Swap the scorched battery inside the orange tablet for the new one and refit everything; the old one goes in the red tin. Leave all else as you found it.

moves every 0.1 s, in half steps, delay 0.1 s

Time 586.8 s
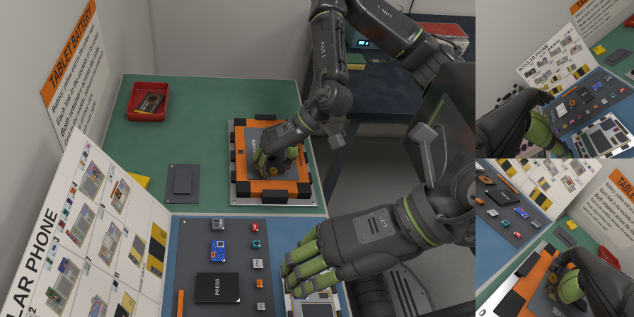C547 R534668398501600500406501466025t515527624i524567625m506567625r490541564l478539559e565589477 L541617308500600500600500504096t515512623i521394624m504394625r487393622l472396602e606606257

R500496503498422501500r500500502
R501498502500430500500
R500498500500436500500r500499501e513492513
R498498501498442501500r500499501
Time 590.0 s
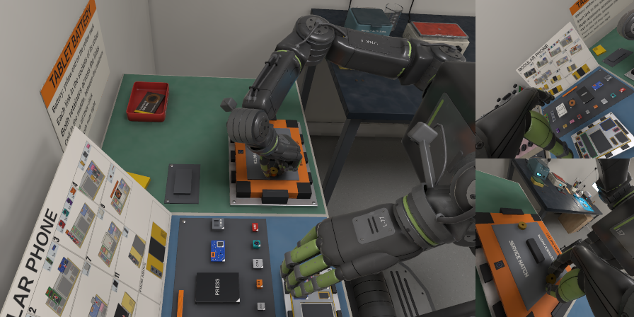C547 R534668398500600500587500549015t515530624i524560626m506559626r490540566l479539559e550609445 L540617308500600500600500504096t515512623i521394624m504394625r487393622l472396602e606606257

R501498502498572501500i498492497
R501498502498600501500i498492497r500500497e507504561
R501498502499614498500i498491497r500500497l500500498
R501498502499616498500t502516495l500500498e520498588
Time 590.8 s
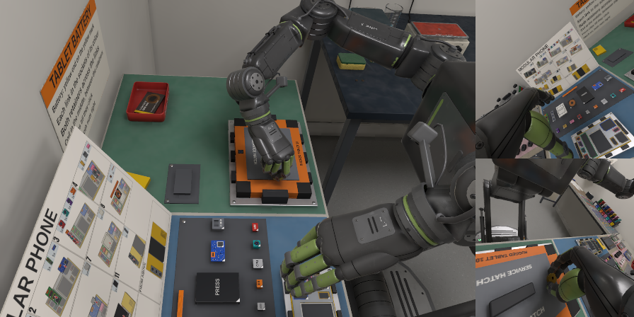C547 R534668398500600501550501414012t514532624i524559626m506559625r491540559l479540553e559606477 L540617308500600500600500504096t515512623i521394624m504394625r487393622l472396602e606606257

R500498500498604501500
R500498500498592501500e539432528
R500498500497578500500r500501499l500501499
R500496500497552500500
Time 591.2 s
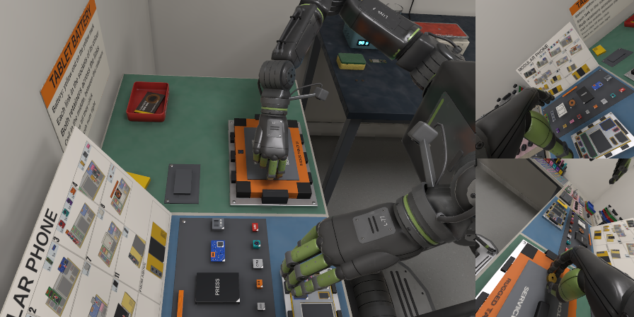C547 R534668398500600500482500402012t514532624i525559626m506559625r490541558l478541552e568592484 L541617308500600500600500504096t515512623i521394624m504394625r487393622l472396602e606606257

R500496500500532500500
R500498500500526500500t504520493r500501499e511444469
R500498500500524500500
R502496499501524502500
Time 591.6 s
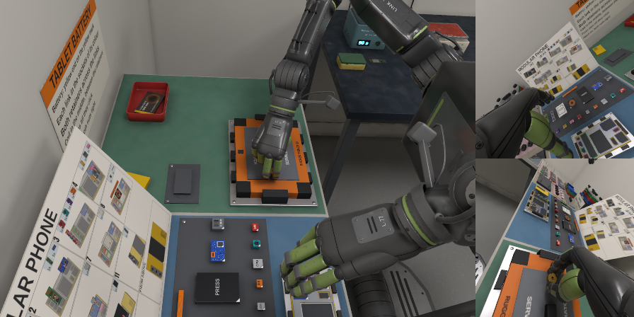C547 R534668398501600500461500408012t515532624i525559626m506558625r490542556l478542551e571581478 L540617308500600500600500504096t515512623i521394624m504394625r487393622l472396602e606606257

R502498499501524502500
R501498502500524500500e512452453
R501498502500524500500e509476475
R501498502500526500500e503492490
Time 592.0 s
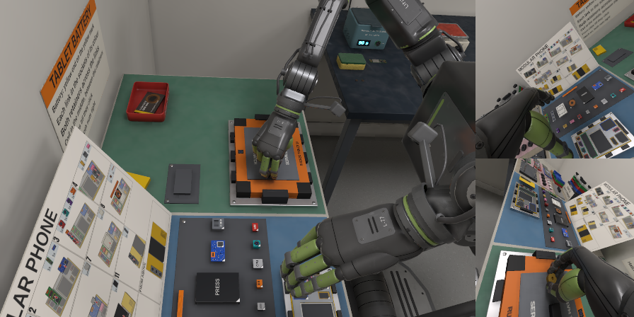C547 R534668398500600500445500416012t515532624i524559626m506558625r490542556l478542551e573571469 L540617308500600500600500504096t515512623i521394624m504394625r487393622l472396602e606606257

R504498502502536499500e493524523
R503500500500548500500e480556546
R501498502498556501500e479554534
R500496503498558501500
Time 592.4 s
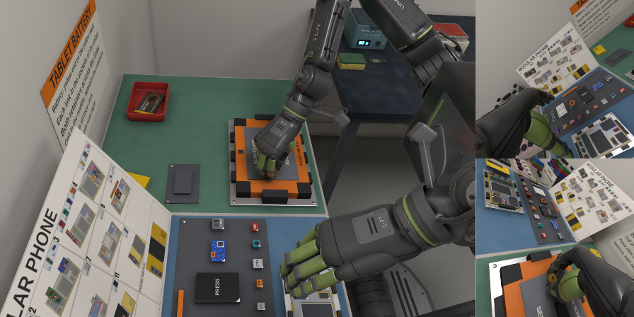C547 R534668398500600500421500439012t514532624i525559626m506559625r490542556l478542551e570579475 L540617308500600500600500504096t515512623i521394624m504394625r487393622l472396602e606606257

R501498502500574500500
R501498502500600497500e469492428
R501498502500614497500
R501498502500616500500e471490391
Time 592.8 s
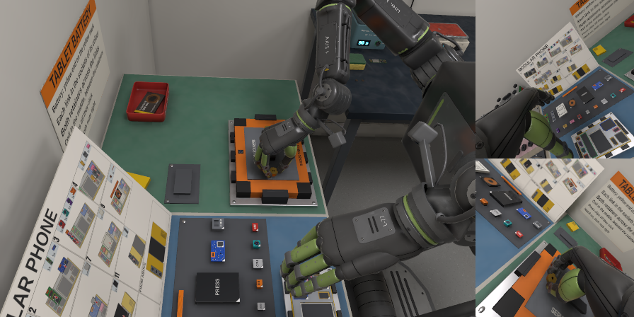C547 R534668398501600499400501503012t515532624i525559626m506559625r490542556l478542551e564579463 L540617308500600500600500504096t515512623i521394624m504394625r487393622l472396602e606606257

R501498502501616502500e461528411
R502498503502618499500e457556432
R502500503500618497500
R502500503500616497500e483528435
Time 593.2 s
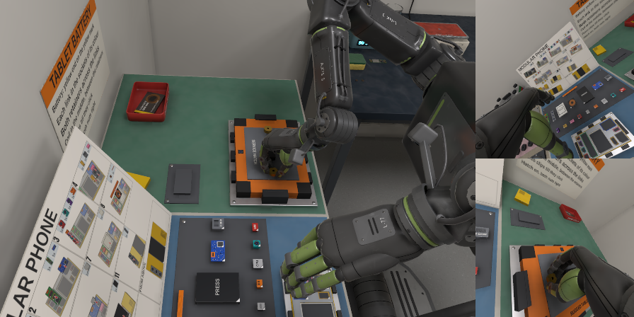C547 R534668398500600500439500579012t514532624i524558626m506558625r490542556l478542551e557586446 L540617308500600500600500504096t515512623i521394624m504394625r487393622l472396602e606606257

R504498502502600499500e492514448
R504498502500582500500
R502500503499568498500t505520493i497488495r500501499e496512475
R504500502499556498500e511480461
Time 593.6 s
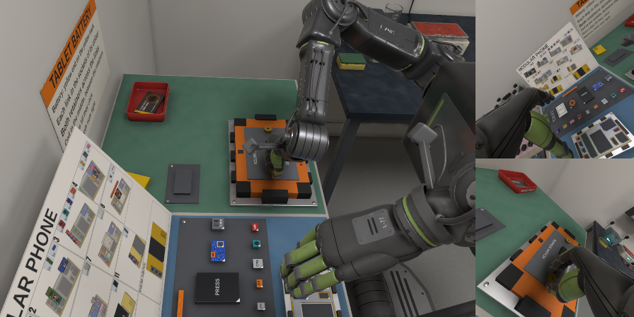C547 R534668398500600500500500600012t515532624i524559626m506558625r490542556l478542551e555589437 L540617308500600500600500504096t515512623i521394624m504394625r487393622l472396602e606606257

R504498502500532500500
Re506490488
hold
hold
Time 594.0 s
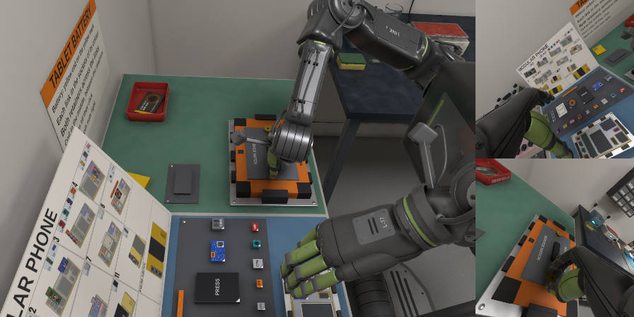C547 R534668398500600500515500599012t516532624i524559626m506558625r490543556l478542551e557586433 L540617308500600500600500504096t515512623i521394624m504394625r487393622l472396602e606606257

Rt501514496i498492497m500496498
R501498502500496500500t500503499i499498499m500499499
R501498502500484500500t500498500i500501500m500502500
R502498503500468500500t500496500i500503500m500503500
R500498503498436501500t500494500i500507500m500507500r500500501l500500501
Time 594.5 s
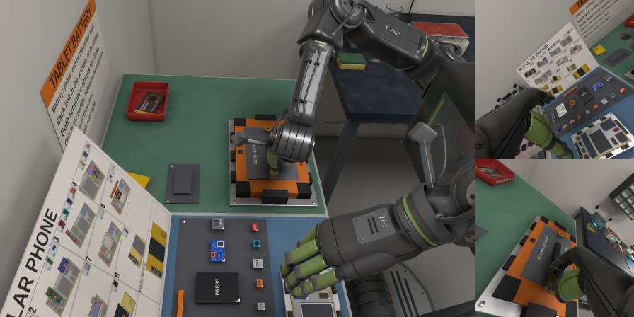C547 R534668398500600500506500600015t516530624i524561626m506559625r490543556l478542551e557585434 L540617308500600500600500504096t515512623i521394624m504394625r487393622l472396602e606606257

R500498503498408501500t499495500i500507500m500508500r500500503l500498503
R502498503500396500500t499499500i500504500m500505500r500497505l501497504e497504561
R501498502500392500500r500498506l500499504e491524583
R500498503498394501500m501500500r500499503l500500502e495528592
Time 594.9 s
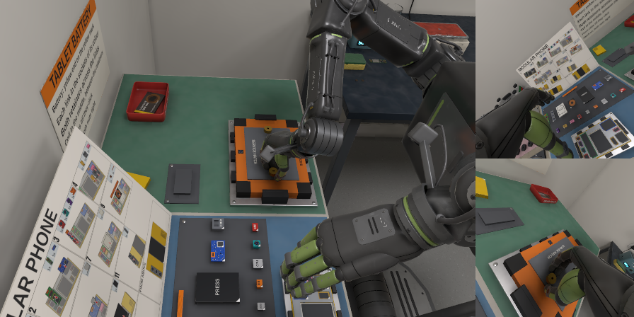C547 R534668398500600500441500580027t516525624i524567626m506567625r490541560l479540555e557585447 L541617307500600500600500504096t515512623i521394624m504394625r487393622l472396602e606606257

R498498501498394501500r500500502l500500502
R500498500498394501500r500499503
R503496500498392501500l500500502e530508598
R501496502498392501500i499500500r500500502
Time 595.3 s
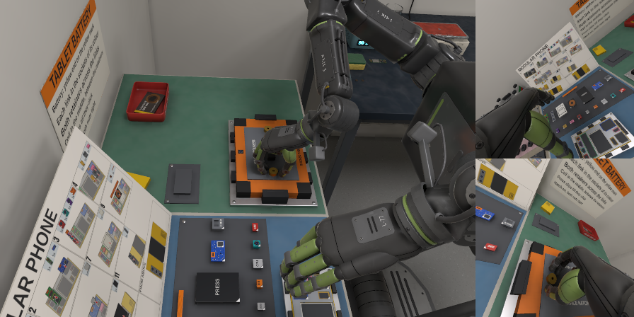C547 R534668398501600500401501512026t515526624i524567626m507567625r490540564l478540557e561588468 L540617308500600500600500504096t515512623i521394624m504394625r487393622l472396602e606606257

R501498502498396501500r500500502l500500502e539512586
R500500503498410501500r500501501l501499502
R498498501500424500500
R501498502500430500500
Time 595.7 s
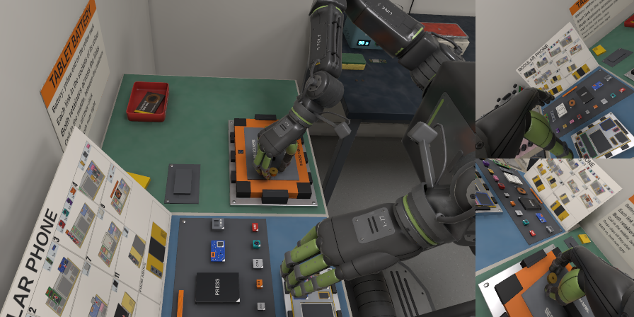C547 R534668398500600500418500442026t515526624i523567626m507567625r490540566l479539559e568590482 L540617308500600500600500504096t515512623i521394624m504394625r487393622l472396602e606606257

R501496502498438501500
R498496501498444501500e502518516
R498498501498444501500e494550522
R500500503500442500500e488578524
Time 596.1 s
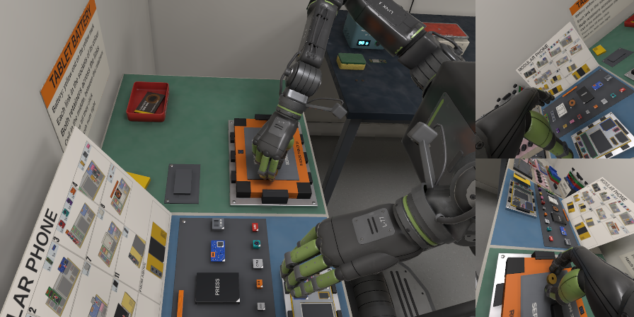C547 R534668397500600500453500412026t515526624i523567626m507567625r490540566l479539560e569595487 L541617308500600500600500504096t515512623i521394624m504394625r487393622l472396602e606606257

R502500503501436502500e483596518
R504498502498428501500e478598502
R502498503498420501500e474586482
R503498500501408502500
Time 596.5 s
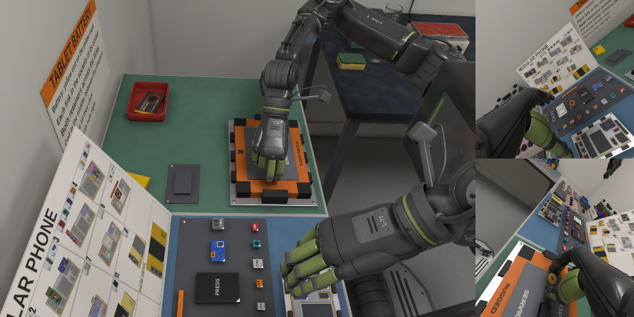C547 R534668398501600500502500400026t515526624i523567626m507567625r490540566l479539560e564615487 L540617308500600500600500504096t515512623i521394624m504394625r487393622l472396602e606606257

R502498499501396502500
R502498499500392500500
R503500500500392500500e457508412
R504498502500392503500e463486407
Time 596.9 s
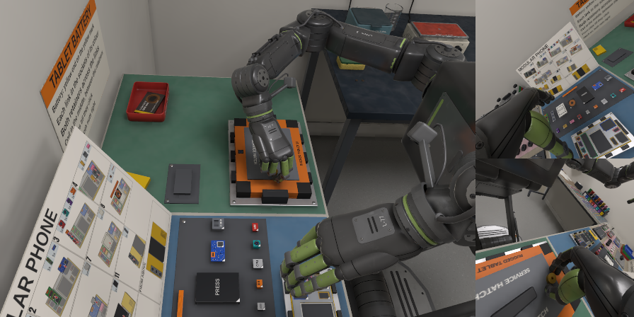C547 R534668397501600500571499430026t515526624i523567626m507567625r490540566l479539560e555621471 L540617308500600500600500504096t515512623i521394624m504394625r487393622l472396602e606606257

R504498502500392503500
R502498503501392502500e477480409
R502500503502392503500e484450411
R500496503502392503500e493438419
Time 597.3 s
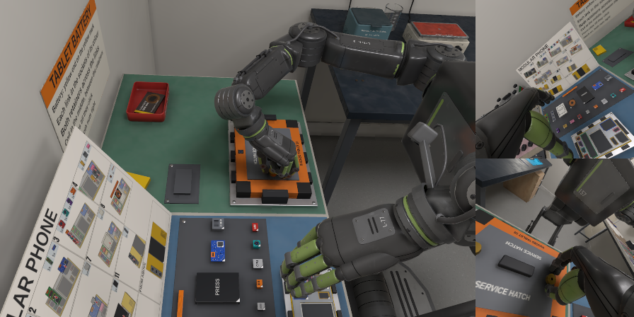C547 R534668397501600499600499504026t515526624i523567626m507567625r490540566l479539560e550614452 L540617308500600500600500504096t515512623i521394624m504394625r487393622l472396602e606606257

R501496504501406502500e499452440
R501496504500446500500
R501498504
hold
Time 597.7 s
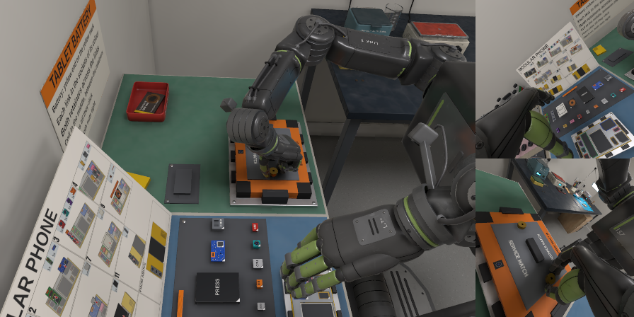C547 R534668398501600500583500556026t515526624i523567626m507567625r490540566l479539560e550608444 L541617307500600500600500504096t515512623i521394624m504394625r487393622l472396602e606606257

hold
hold
Rt500503500i500497500m500498500
R503498500t500505500i500494500m500496500
